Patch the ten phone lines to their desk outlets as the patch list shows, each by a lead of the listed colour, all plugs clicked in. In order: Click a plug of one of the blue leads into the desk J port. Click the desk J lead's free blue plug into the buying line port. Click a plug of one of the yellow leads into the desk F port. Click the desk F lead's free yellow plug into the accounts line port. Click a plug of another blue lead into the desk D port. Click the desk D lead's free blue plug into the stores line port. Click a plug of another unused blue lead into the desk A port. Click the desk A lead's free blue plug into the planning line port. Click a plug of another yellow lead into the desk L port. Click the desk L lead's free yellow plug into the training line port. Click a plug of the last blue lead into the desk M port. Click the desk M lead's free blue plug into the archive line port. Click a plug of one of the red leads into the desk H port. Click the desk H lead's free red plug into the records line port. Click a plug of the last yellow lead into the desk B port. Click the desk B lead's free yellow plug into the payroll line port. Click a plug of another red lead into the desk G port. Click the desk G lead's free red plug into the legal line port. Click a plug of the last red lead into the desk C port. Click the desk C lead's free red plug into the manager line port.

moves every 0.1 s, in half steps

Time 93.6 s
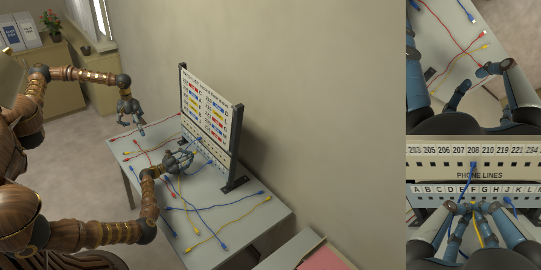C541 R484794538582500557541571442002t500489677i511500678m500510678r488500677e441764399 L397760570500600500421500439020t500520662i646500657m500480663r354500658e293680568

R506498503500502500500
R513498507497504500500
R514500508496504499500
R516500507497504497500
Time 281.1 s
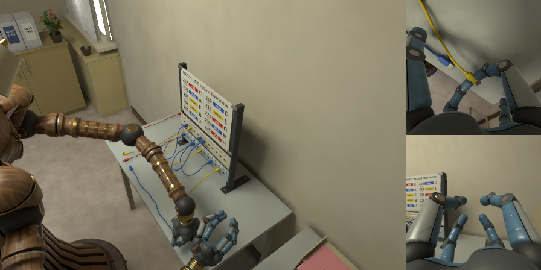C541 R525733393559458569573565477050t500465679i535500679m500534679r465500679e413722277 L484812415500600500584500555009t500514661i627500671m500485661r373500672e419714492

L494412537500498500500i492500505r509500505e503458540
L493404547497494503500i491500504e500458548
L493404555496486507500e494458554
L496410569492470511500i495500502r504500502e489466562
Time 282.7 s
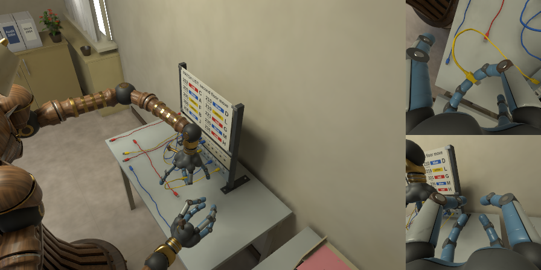C541 R505740413563491577554577465050t500465679i535500679m500534679r465500679e404725273 L481766471489599493469504595009t500514661i616500677m500485661r383500677e405688538

R439516558489494514500e561422507 L492474548520462489500
R438520559490496513500 L490474552523460486500
R425526572493496510500 L490468561527450479500
R412532582496494504500e569498547 L490464569528442472500
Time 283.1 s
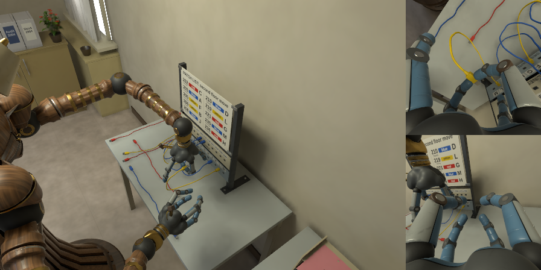C541 R490746428560501580548579463050t500465679i535500679m500534679r465500679e418711276 L481760485503599510437495577009t500514661i616500677m500485661r383500677e400678545

R407536588503494494500e551558551 L490468564525446472500
R408536586510494487500e527606555 L490474549520456475500
R412534582514494480500e506630559 L493482533513472482500
R418534579517494477500e493634564 L494488520508484489500
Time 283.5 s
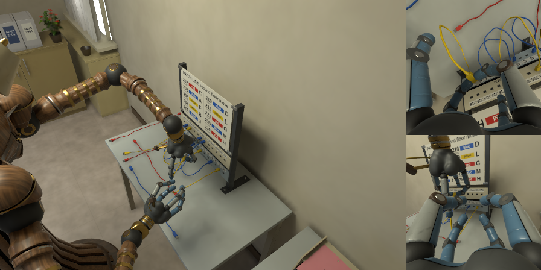C541 R471754447557488582559575470050t500465679i535500679m500534679r465500679e424731288 L480755495515596525417499555009t500514661i616500677m500485661r383500677e395669549

R425532572517494477500e490618566 L497494511503492494500
R435526562516496476500e493596564 L496496504501498499500
R452518545513496482500e497564551 L496498501
R470512527510496487500e501536535 L497498500500500500500
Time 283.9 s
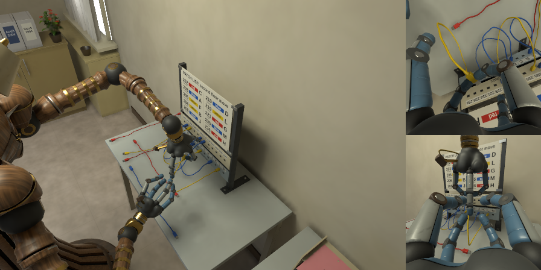C541 R459759459551471581570568480050t500465679i535500679m500534679r465500679e422752301 L480754496516595526415500553009t500514661i616500677m500485661r383500677e395668549

R484506513504498493500e504514518
hold
hold
hold
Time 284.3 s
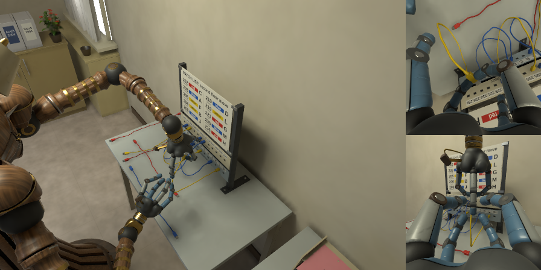C541 R458759460550469581572567481050t500465679i535500679m500534679r465500679e423754303 L480754496516595526415500553009t500514661i616500677m500485661r383500677e395668549

hold
R504492513t500505500i495500500m500496500r505500500 L492502492
R513488527 L486506483
R523484545t500505500i495500500m500496500r505500500 L483508475
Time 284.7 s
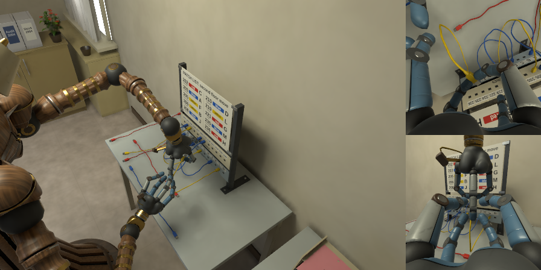C541 R460758464550469581572567481042t500470679i531500679m500531679r469500679e424755305 L478756493516595526415500553009t500514661i616500677m500485661r383500677e395668549

R530484558t500505500i495500500m500496500r505500500e524524552 L480510472
R530496558500502503500i495500500m500496500r505500500e524522555 L480508475
R527508552t500502499i498500499m500498499r503500499e520520551 L484506479
R520510542500500500500t500506497i491500496m500491496r509500496e516518544 L490502487
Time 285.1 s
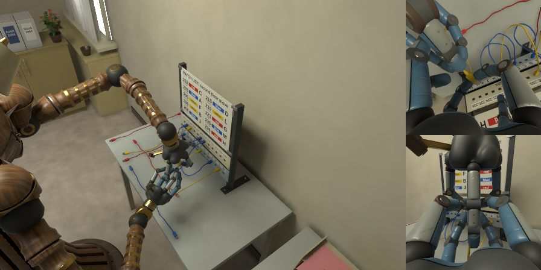C541 R468758476551469580571568481033t500474678i526500678m500527678r474500678e429760316 L475758488516595526415500553009t500514661i616500677m500485661r383500677e397669547

R517506534t500501499i498500499m500499499r502500499
R513500524t500504499i494500498m500495498r506500498
R508496517t500498502i503500502m500503502r498500502 L496498501
Rt500501502i499500502m500500502r501500502
